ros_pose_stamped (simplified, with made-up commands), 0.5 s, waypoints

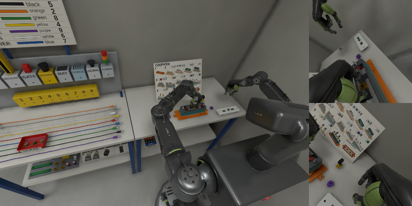R 510 -383 177, -1 1 -100, 99 16 -1, 13, tips 15 27 124, 15 66 125, 7 44 74, -10 40 66, -21 39 59. L 522 -132 87, 0 1 -100, 0 100 1, 7, tips 15 -31 125, 15 -61 126, 7 -44 64, -10 -41 58, -21 -40 53. Base. Camera -38 390 815, 65 -24 -72, -28 -96 7
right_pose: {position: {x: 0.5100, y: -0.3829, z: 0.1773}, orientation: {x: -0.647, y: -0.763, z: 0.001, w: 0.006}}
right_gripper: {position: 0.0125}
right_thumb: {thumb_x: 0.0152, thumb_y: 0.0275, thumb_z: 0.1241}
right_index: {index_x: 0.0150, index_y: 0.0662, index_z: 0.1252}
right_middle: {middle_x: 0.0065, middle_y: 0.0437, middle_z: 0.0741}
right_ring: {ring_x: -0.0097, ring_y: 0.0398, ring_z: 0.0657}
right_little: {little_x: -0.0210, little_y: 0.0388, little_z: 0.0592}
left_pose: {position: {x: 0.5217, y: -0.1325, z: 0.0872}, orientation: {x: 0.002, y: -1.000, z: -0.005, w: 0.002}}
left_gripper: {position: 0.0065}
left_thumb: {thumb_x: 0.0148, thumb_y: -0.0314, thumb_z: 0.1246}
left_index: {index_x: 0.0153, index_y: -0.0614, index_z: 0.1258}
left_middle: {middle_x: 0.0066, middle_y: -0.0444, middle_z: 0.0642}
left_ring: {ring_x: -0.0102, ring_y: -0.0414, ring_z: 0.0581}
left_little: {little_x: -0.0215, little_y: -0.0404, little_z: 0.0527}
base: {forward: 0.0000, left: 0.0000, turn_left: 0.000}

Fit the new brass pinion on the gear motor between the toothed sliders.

right_pose: {position: {x: 0.5099, y: -0.3828, z: 0.1773}, orientation: {x: -0.647, y: -0.763, z: 0.002, w: 0.006}}
right_gripper: {position: 0.0130}
right_thumb: {thumb_x: 0.0152, thumb_y: 0.0266, thumb_z: 0.1246}
right_index: {index_x: 0.0149, index_y: 0.0665, index_z: 0.1254}
right_middle: {middle_x: 0.0063, middle_y: 0.0438, middle_z: 0.0736}
right_ring: {ring_x: -0.0097, ring_y: 0.0397, ring_z: 0.0657}
right_little: {little_x: -0.0214, little_y: 0.0392, little_z: 0.0588}
left_pose: {position: {x: 0.5216, y: -0.1313, z: 0.0832}, orientation: {x: 0.002, y: -1.000, z: -0.005, w: 0.002}}
left_gripper: {position: 0.0000}
left_thumb: {thumb_x: 0.0160, thumb_y: -0.0402, thumb_z: 0.1224}
left_index: {index_x: 0.0172, index_y: -0.0533, index_z: 0.1239}
left_middle: {middle_x: 0.0065, middle_y: -0.0444, middle_z: 0.0641}
left_ring: {ring_x: -0.0100, ring_y: -0.0413, ring_z: 0.0583}
left_little: {little_x: -0.0211, little_y: -0.0404, little_z: 0.0526}
